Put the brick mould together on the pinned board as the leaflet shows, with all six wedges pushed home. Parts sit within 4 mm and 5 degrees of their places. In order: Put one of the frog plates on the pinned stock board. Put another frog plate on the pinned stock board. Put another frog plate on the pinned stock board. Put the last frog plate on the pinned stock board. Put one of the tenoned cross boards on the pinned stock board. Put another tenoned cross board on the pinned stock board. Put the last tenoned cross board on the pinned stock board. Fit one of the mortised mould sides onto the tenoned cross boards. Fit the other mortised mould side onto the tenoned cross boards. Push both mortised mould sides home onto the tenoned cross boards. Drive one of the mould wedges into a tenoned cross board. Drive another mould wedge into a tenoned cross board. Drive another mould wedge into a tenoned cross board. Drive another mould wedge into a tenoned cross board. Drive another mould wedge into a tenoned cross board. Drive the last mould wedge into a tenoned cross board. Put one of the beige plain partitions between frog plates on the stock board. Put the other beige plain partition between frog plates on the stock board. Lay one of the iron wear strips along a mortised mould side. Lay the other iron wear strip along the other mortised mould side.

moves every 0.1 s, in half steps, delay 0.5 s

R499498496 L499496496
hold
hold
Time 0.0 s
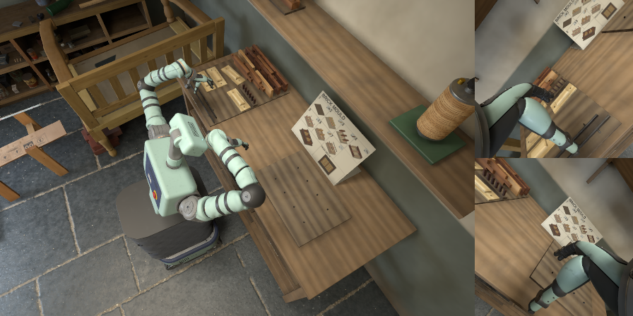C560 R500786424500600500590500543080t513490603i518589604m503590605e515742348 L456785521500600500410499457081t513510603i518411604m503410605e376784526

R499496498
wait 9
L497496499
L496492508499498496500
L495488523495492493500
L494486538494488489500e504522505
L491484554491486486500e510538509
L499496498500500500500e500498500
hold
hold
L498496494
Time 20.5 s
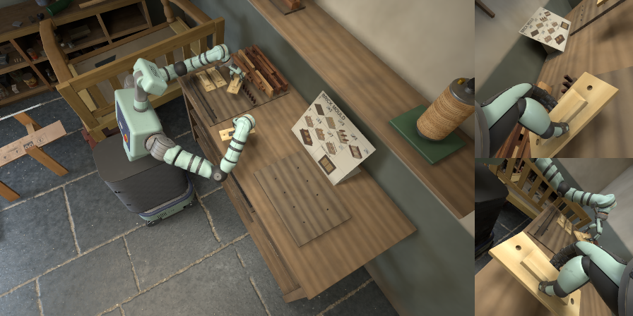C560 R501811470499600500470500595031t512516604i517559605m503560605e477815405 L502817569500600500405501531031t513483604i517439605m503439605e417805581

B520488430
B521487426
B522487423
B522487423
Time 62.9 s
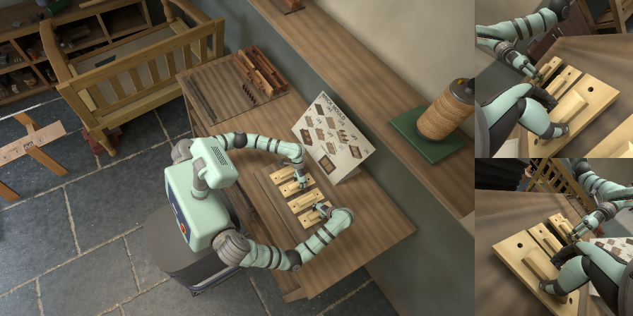C560 R600834362502600500451501587031t513518604i517562605m504561605e559816304 L580834403500600499455501589031t512484604i518440605m503440605e503797447

R496508501 L498508501500500500500
L496504501
hold
hold
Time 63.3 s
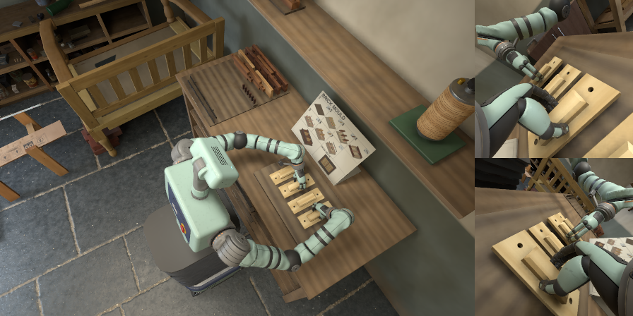C560 R600836362502600501451500587031t513518604i517562605m504561605e557817304 L580836402499600498455501589031t512484604i518440605m503440605e502798447

hold
hold
Rt500508499i500498500m500495498 Lt501492499i500506499m500503499
Rt500501500i500499500m500499500 Lt501500500i500501500m500501500
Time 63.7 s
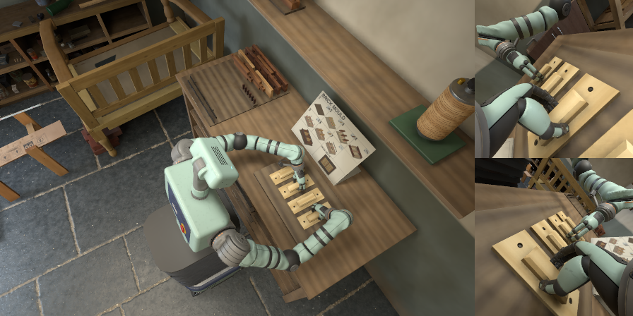C560 R600838363502600501451500587031t513518604i517562605m504561605e557818305 L580838403499600498455501589031t512484604i518440605m503440605e502799446

Rt500499500i500501500m500501500 Lt500501500i500499500m500499500
Rt500499500i500502500m500502500 Lt500501500i500498500m500498500
Rt500498500i500503500m500502500 Lt500501500i500497500m500497500
Rt500498500i500503500m500503500 Lt500502500i500497500m500497500
Rt500493500i500505500m500506500 L497498499t500506500i500493500m500493500
R498498501t500494500m500505500 Lt500505500
Lt500503500
hold
L496496501
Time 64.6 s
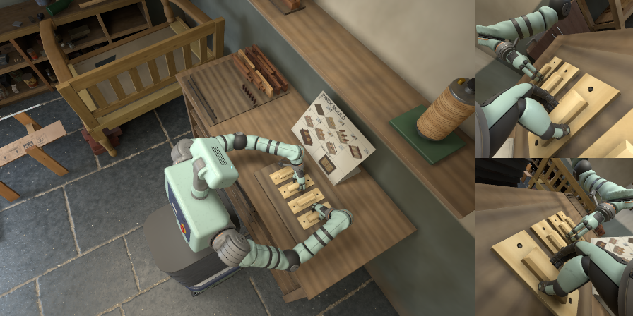C560 R600838362502600501451500587036t513515605i518565605m504564605e557818305 L580838403499600498455501589036t513486604i518438606m503437605e502799446

hold
hold
hold
R496480499 L498478501
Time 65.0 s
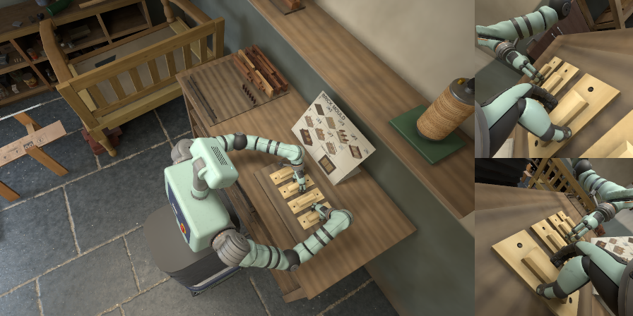C560 R600838363502600501451500587047t513509605i518569605m504569605e557818305 L580838402499600498455501589047t513491604i518431606m503431605e502799446

R496454499 L498446501
R496426501500502500500 L498416505500494500500
R496404501500506500500e532452493 L500398511500484500500
R494414502501520502500e521466493 L506414523500470500500
R492446507503540501500e501496491 L513456536500452500500
R489476510501552502500e488518491 L517486543500440500500
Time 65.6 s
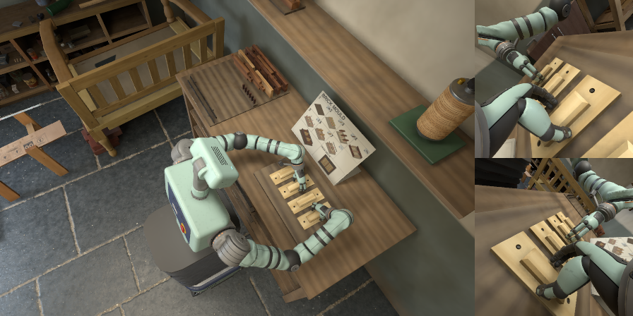C560 R600834363502600501451500587047t513509605i518569605m504569605e559816304 L580833403499600498455501589047t513491604i518431606m503431605e503797447

R489492510501556502500e482526491 L520496546500436500500
R491496510500556500500e483528493 L520498546500434500500
R489496510500556500500e483524495 L518498545500434500500
R489498510501556502500e483520495 L517496543500436500500
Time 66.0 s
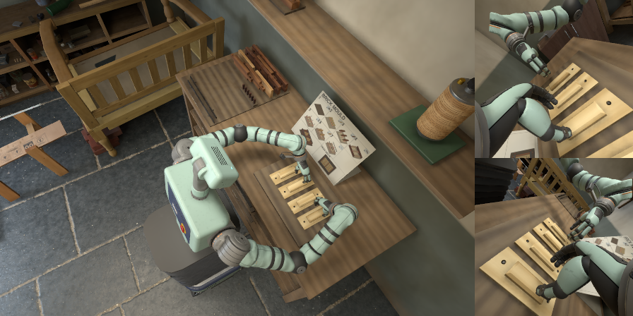C560 R599817363502600501466500594047t513509605i518569605m504569605e562810301 L582817407500600498435501576047t513491604i518431606m503431605e502788453

R489496510503556501500e487516498 L520494544500436500500
R489496510502556499500e490514501 L520498544502436499500
R491498510500554500500e495508504 L518498545502436499500
R491498510501550502500e498504505 L517496541502440499500
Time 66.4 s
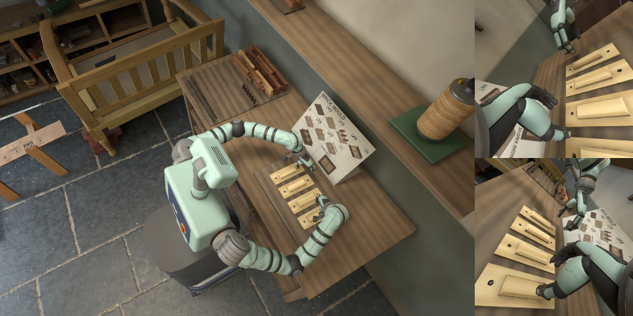C560 R598817365501600500509500600047t513509605i518569605m504569605e558815298 L587817417500600498407500536047t513491604i518431606m503431605e500786458

R490496508501544502500e501502508 L515498537500446500500
R491496505500534500500 L513496530500456500500
R493496505500526500500 L507498521502466499500
R495496504500518500500 L505496513502478499500
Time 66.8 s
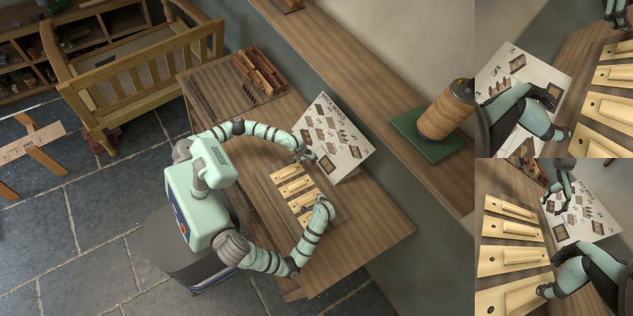C560 R596817368501600500549499587047t513509605i518569605m504569605e556818297 L592817427500600499401500488047t513491604i518431606m503431605e501782457

hold
hold
hold
L496498501
